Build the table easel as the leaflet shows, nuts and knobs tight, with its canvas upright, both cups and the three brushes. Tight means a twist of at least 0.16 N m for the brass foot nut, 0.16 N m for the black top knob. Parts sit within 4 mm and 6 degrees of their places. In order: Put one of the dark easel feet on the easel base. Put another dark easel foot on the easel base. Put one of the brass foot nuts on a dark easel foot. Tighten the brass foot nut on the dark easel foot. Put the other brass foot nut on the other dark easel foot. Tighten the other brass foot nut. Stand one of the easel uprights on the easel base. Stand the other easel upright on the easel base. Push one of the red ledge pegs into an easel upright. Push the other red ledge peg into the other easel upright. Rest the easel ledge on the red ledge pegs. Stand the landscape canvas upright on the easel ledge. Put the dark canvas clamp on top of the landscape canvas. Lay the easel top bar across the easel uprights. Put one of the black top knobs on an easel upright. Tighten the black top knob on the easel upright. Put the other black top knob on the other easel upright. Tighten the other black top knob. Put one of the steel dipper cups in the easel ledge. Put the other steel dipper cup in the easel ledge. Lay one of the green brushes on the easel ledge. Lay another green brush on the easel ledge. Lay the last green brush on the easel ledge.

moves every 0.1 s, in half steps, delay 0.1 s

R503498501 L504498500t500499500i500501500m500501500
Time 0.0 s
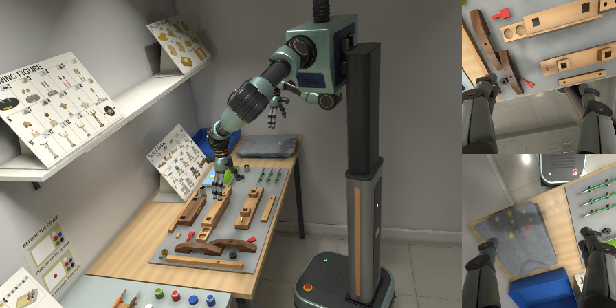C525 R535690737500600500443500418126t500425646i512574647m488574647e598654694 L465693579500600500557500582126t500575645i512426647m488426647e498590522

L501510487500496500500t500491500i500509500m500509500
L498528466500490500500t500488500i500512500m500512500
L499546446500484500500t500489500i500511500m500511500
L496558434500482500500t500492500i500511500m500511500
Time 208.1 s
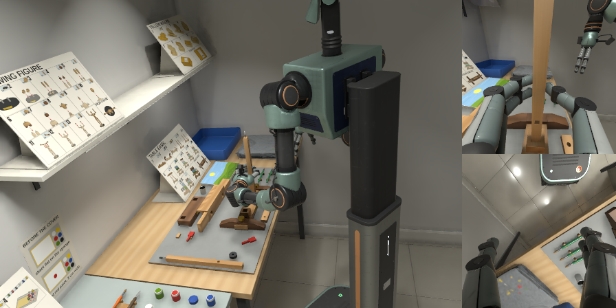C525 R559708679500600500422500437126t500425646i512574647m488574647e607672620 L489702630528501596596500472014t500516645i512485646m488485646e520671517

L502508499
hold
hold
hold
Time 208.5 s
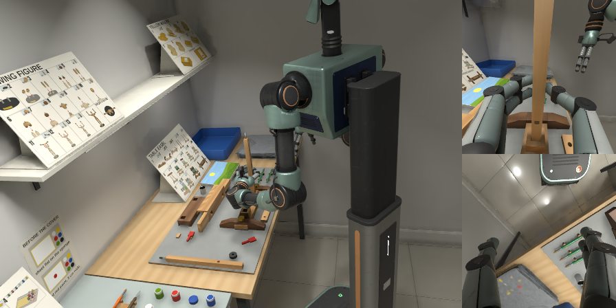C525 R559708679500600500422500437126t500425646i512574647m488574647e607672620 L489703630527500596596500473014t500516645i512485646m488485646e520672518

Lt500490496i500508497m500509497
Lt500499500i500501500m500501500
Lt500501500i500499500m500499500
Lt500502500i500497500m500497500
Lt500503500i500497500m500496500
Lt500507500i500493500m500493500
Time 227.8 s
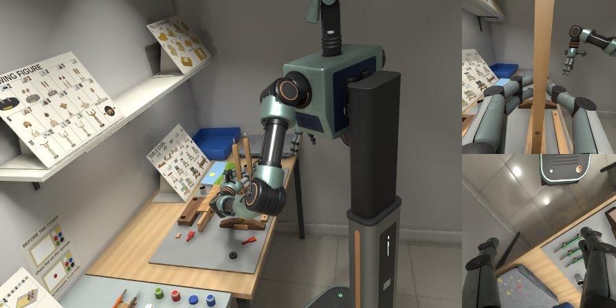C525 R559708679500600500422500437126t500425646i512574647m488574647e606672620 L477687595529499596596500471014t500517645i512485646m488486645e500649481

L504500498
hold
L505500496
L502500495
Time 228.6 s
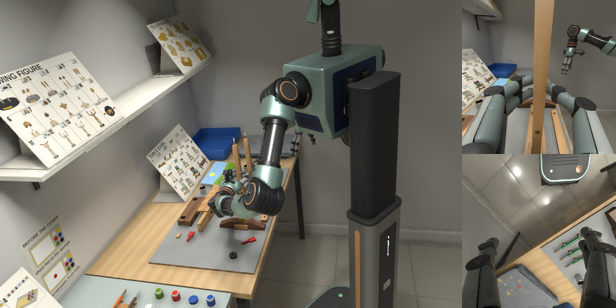C525 R559708679500600500422500437126t500425646i512574647m488574647e606672620 L477687594527500596596500473014t500517645i512485646m488486645e500648480

L502500499500490500500
L501500502
L499500503
L502500504
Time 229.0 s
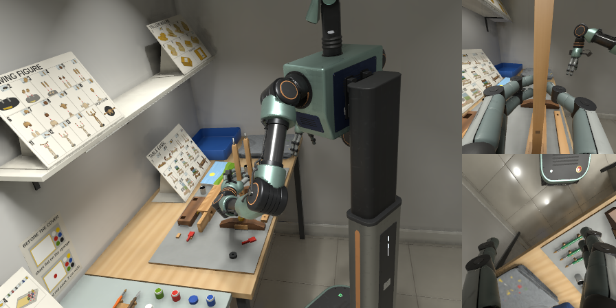C525 R559708679500600500422500437126t500425646i512574647m488574647e606672620 L477687594523500597597500477014t500517645i512485646m488486645e501648480

hold
L504500498501504502500
L503500497501508502500
L501500497500508500500
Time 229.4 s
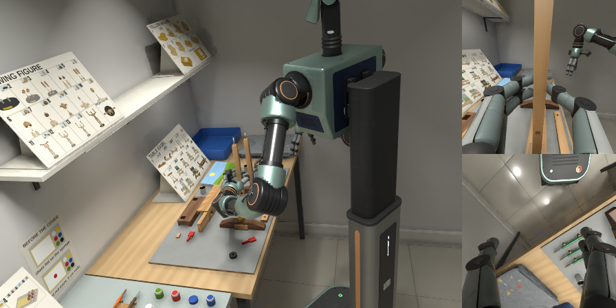C525 R559708679500600500422500437126t500425646i512574647m488574647e606672620 L477687595525499597597501475014t500517645i512485646m488486645e502648480

hold
hold
hold
L503502497
L501506497
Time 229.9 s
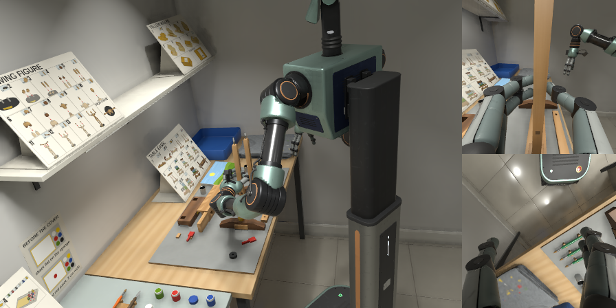C525 R559708679500600500422500437126t500425646i512574647m488574647e606672620 L477687595528499596596500472014t500517645i512485646m488486645e500649481

L501510497
L502498499500500500500
L501498497498500501500
hold
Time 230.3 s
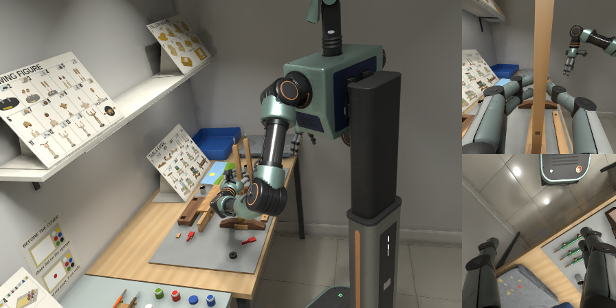C525 R559708679500600500422500437126t500425646i512574647m488574647e606672620 L477687594528499596596501472014t500517645i512485646m488486645e500649481

hold
L502498499
hold
hold
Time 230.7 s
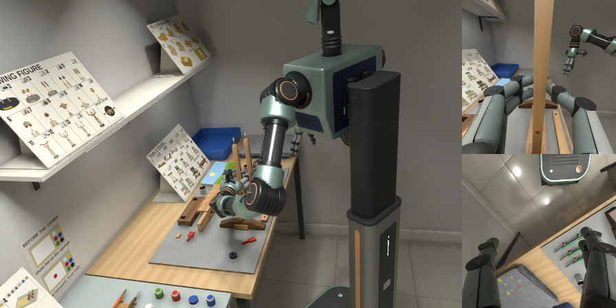C525 R559708679500600500422500437126t500425646i512574647m488574647e606672620 L477687594528499596596501472014t500517645i512485646m488486645e500649481

L508494499
L517486495
L529482492
L538484488
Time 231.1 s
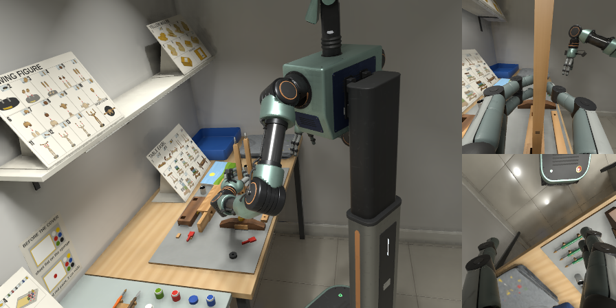C525 R559708679500600500422500437126t500425646i512574647m488574647e606672620 L480685594528499596596500472014t500517645i512485646m488486645e501646478

L544488485t500482492i500512496m500515494
L542490486500498500500
L531492491
hold
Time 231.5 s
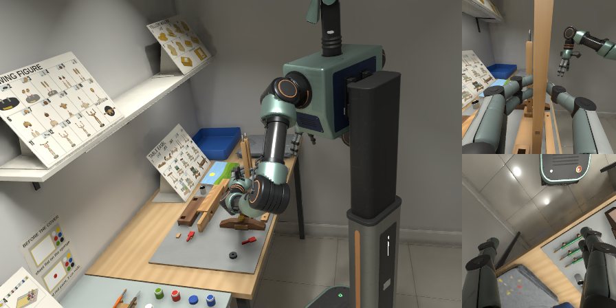C525 R559708679500600500422500437126t500425646i512574647m488574647e606672620 L488683591527500596596500473014t500517645i512485646m488486645e504643474

hold
hold
hold
hold
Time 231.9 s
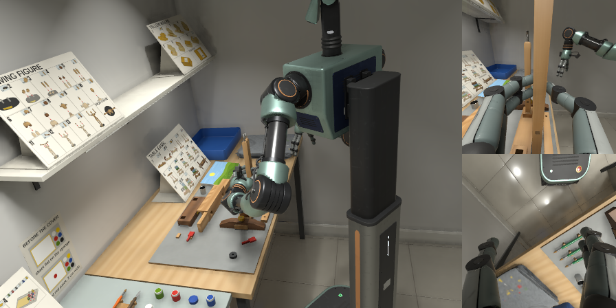C525 R559708679500600500422500437126t500425646i512574647m488574647e606672620 L488683591527500596596500473014t500517645i512485646m488486645e504643474

hold
L483502505
L462506512503502501500
L449508518504502500500
L453508516
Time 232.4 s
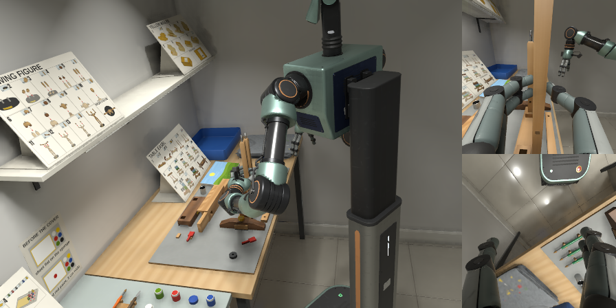C525 R559708679500600500422500437126t500425646i512574647m488574647e606672620 L484684592528499596596501473014t500517645i512485646m488486645e502645476

L472504510
hold
L504498498
hold
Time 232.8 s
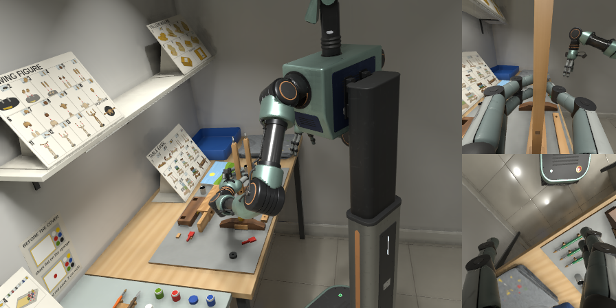C525 R559708679500600500422500437126t500425646i512574647m488574647e606672620 L477685595528498596596501472014t500517645i512485646m488486645e500648481

hold
hold
hold
L502500499
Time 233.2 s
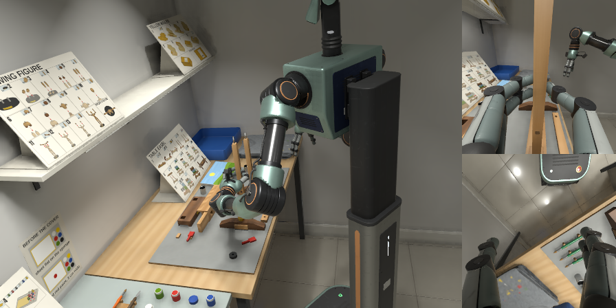C525 R559708679500600500422500437126t500425646i512574647m488574647e606672620 L477685595528498596596501472014t500517645i512485646m488486645e500648481

L504504498
L504508498
L502510499
L502510499
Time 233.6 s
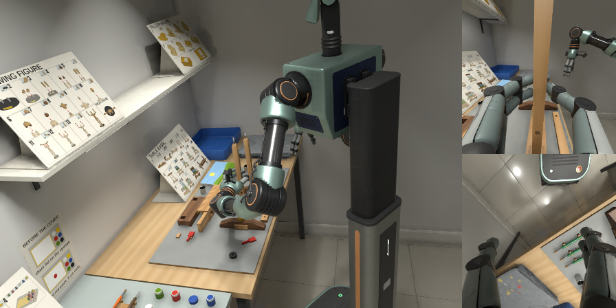C525 R559708679500600500422500437126t500425646i512574647m488574647e606672620 L477687595528498596596501472014t500517645i512485646m488486645e501649481

L502510499
L502510499
L502510499
L502510499
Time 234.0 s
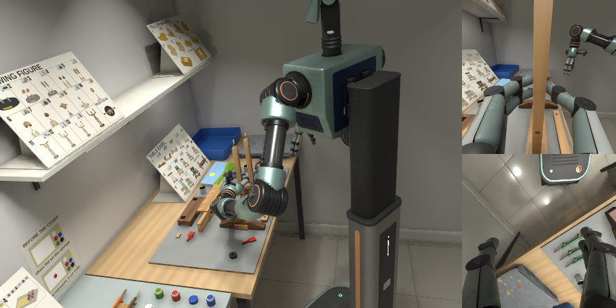C525 R559708679500600500422500437126t500425646i512574647m488574647e606672620 L477689595528498596596501472014t500517645i512485646m488485645e502652483

L502510499
L502510499
L502510499
L502510499
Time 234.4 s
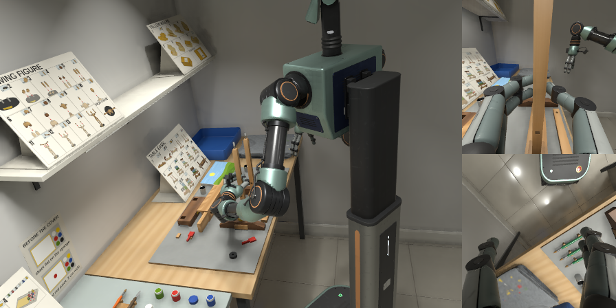C525 R559708679500600500422500437126t500425646i512574647m488574647e606672620 L477692595528498596596501472014t500517645i512485646m488485645e503653484

L502510499
L502510499
L502510499
L502510499
